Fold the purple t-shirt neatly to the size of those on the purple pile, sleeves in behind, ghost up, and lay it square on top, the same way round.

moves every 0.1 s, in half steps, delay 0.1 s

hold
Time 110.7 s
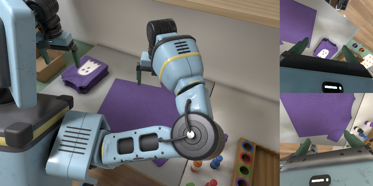C547 R518621373500600501599500484110e534587300 L429614392500600500401500515110e358587401

Le504508505
Le512522510
Le516532514
hold
hold
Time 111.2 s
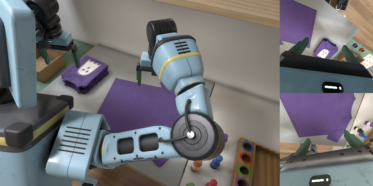C547 R518621373500600501599500484110e534587300 L429614392500600500401500515110e360591403

hold
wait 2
B499499499
B496495496
B491489490
B486483484
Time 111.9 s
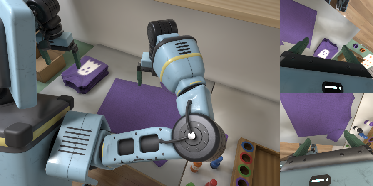C547 R519621371500600500599500483110e535587299 L431614391500600500401500516110e362591403

B481477479
B477472476
B475469473
B473467470
B471466468
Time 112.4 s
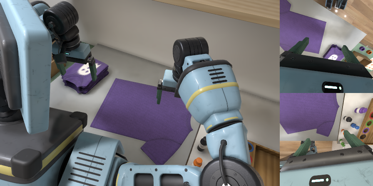C547 R536621346500600501597500475110e545587275 L450614373500600500403500525110e380591393

B471466469
B473468471
B475471473
B479475476
B483479481
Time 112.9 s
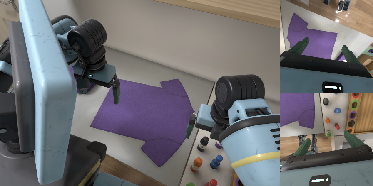C547 R554622313500600501593500464110e555587241 L472614349500600501406499535110e405591377

B488485486
B493491492
hold
hold
hold
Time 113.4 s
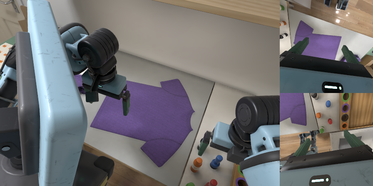C547 R559621302500600501592500461110e558587227 L478614341500600501408499539110e414591369

hold
hold
L497508504500494500497
L493516508500486500494e483494506
L490520512500482500500e471484505
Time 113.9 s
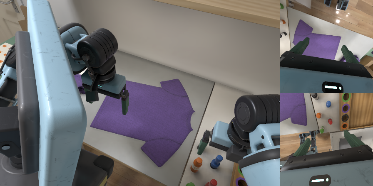C547 R559621302500600501592500461110e558587228 L478616342500600500407500535104e414592370

L488520512500480500496e470480503
L488524512500478500500e473492509
L489526514500476500495
L487530515500474500500
L486530516500472500495
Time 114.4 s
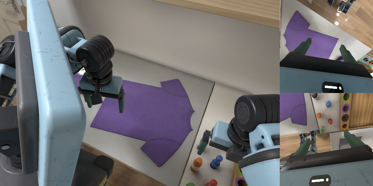C547 R559621302500600501592500461110e558587228 L475622346500600501401500516095e407589372

L484532517500470500500
L485532519500470500495
L485536519500468500500
L483536520500468500494
L481538520500466500500
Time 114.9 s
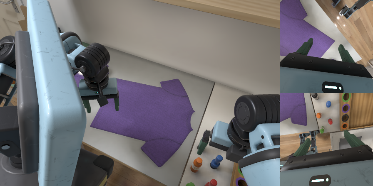C547 R559621302500600501592500461110e558587228 L471631350500600501401500487079e401592376

L483538520500464500494
L481538520500464500500e472508511
L481538520500466500494e471506510
L481538520500466500500
L483540520500464500494
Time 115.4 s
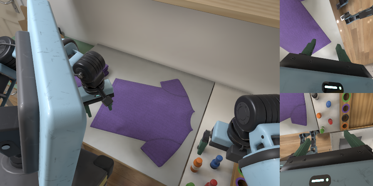C547 R559622302500600501592500461110e558587228 L465641356500600501410500456067e394595380

L483540520499464498500
L481538520500466500495
L481536520500466500500
L483538520500466500495
L485536519500468500500
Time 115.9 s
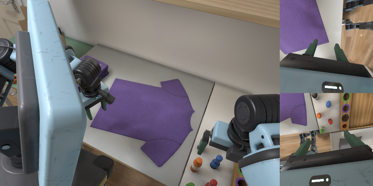C547 R559621302500600501592500461110e558587228 L461652361500600500430500429051e388599383

L485534519500470500495
L485532519500470500500
L486532516500470500496e484506503
L486528513500474500500e484506503
L487526515500476500497e484506503
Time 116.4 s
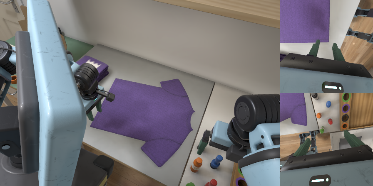C547 R559621302500600501592500461110e558587228 L457661366500600500452500412042e383603385

L489526514500478500500
L490522512500480500497
L491520509500482500500
L491516509500484500500
L494510505500490500500
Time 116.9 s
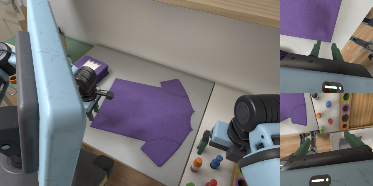C547 R559621302500600501592500461110e558587228 L454667369500600500470500405036e379605386

hold
hold
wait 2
R501502497501500502500
R505506496
R505510493504498503500e504514489
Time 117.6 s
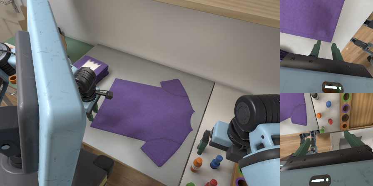C547 R559622302500600501592501461110e558588227 L453668370500600500473500404036e378605386

R507514492504496505500e505518487
R509516491505494506500e506524486
R509520491504494507500e508528485
R506524490506494508500e511536486
R505528493507492510500e513540485
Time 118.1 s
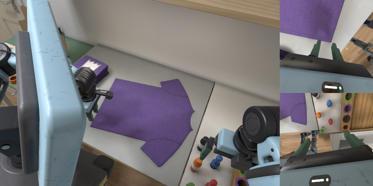C547 R561626300495600505593507465110e560593224 L453668370500600500473500404036e378605386

R504532494507488510500e514544487
R501534497507486510500e515548490
R497536504508484512500
R491540509510482511500
R486540513510478511500e518554505
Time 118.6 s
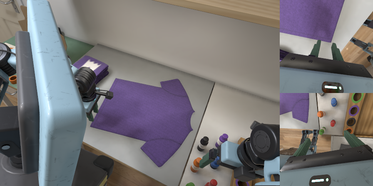C547 R562634299484598511595518476110e564606221 L453668370500600500473500404036e378605386

R481540520510474511500e522562514
R477538527512472510500e522560523
R471536532511470508500e521552530
R465534537511466508500e522548536
R459532540512464505500e519544544
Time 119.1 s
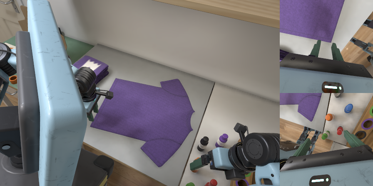C547 R557645305472595515596528502110e569621225 L453668370500600500473500404036e378605386

R454526543513462503500e520542550
R450520543511460499500e518530556 L500500500e499498498
R450516543510460497500e517520561
R444514545509456496500e516512568
R444512541508456494500e512502570
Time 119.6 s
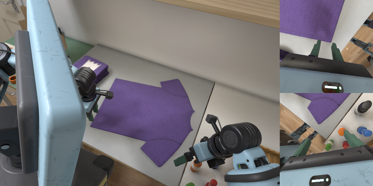C547 R545651316465593513588528538110e574630239 L453668370500600500473500404036e379605386

R448506534509458491500e508492558
R448504530508460489500e506490562
R451502528507462488500e502482564
R456502524505462487500e500474558
R461500521504464485500e497468553 Le500498500
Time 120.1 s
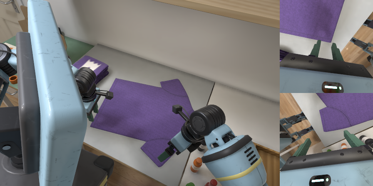C547 R531653326470595506569517571110e576629257 L453668370500600500473500404036e379606386

R466500517503466483500e494466547 Le500500500
R470502512503470483500e493466541
R476500510503474483500e490464538
R481500507501476484500e491464531
R486500507502478486500e489468528
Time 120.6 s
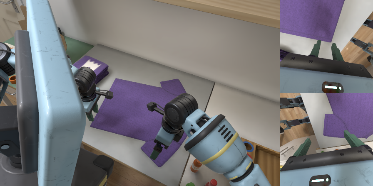C547 R522653330484599502546506589110e575619269 L453668370500600500473500404036e379605386

R487498506500480487500e489464523
R490500503500484487500e490472520
R495498503499488489500e492476515
R496500502500490491500
R498498501499492494500e495484507
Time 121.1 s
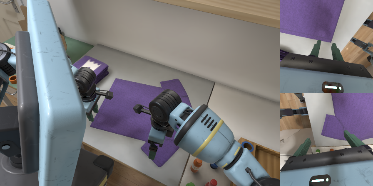C547 R519653331497600500531501595110e572611276 L453668370500600500473500404036e378605386

R498500501500494496500
hold
hold
hold
R500512500500500500492 L500506500
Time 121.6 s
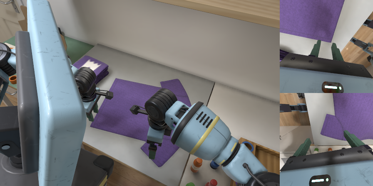C547 R518653332500600500527500596110e571609277 L453668370500600500473500404036e378605386

R500524500500500500481 L500510500
R501534502 L500516500
R501540502500500500486 L500518500
R501546502 L498520501
R502550504501502502486e501516502 L498520501
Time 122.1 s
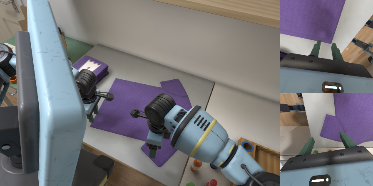C547 R519660332500600500527500596077e572612277 L453671370500600500473500404036e379607386

R500550504 L498522501
R499548503500500500488 L500522500
R501546502 L500520500
R501542502500500500493 L500518500
R501536502 L500514500
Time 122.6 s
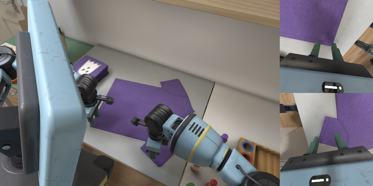C547 R519673333500600500527500596052e573617278 L453677370500600500473500404036e379610387

R499530503 L500512500
R498516501
hold
hold
hold
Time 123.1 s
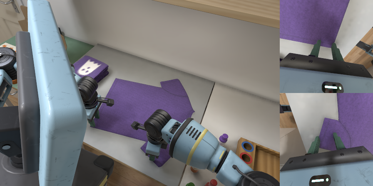C547 R519679333500600500528500596045e573620279 L453679370500600500473500404036e379611387

hold
R501500502 L498500501
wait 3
R500506500 L500506500
R500510500 L500512500
R500508500
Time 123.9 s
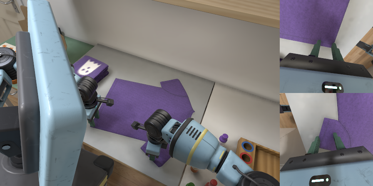C547 R519680333500600500528500596045e573620279 L453680370500600500473500404036e379612387

R500504500500500500497
R500502500500500500509 L500500500
hold
hold
hold
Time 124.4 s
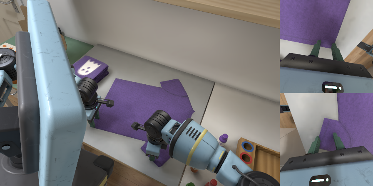C547 R519681333500600500528500596043e573621279 L453681370500600500473500404036e379612388

hold
R500506500 L500502500
R500508500 L500504500
L500504500
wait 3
L501504502
hold
L500504500
hold
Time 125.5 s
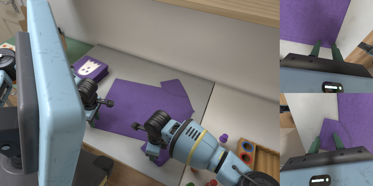C547 R519681333500600500528500596043e573621279 L453681370500600501473500404036e379613388

hold
R501508502501500502495 L501504502500500500495
R501508506501500502490 L502504504500500500490
L503504505
R502508508500500500494 L501504506498500501497
R503508510 L501504506
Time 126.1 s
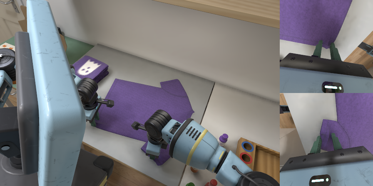C547 R519681334499600500528500596029e573621279 L453681371500600501473501404024e379613388

R502506508500500500495 L501504506500500500496
R504508507 L502504508
R504508507500500500495 L502504508500500500496
R503508510 L502504508
R502508508500500500495 L504504507498500501496
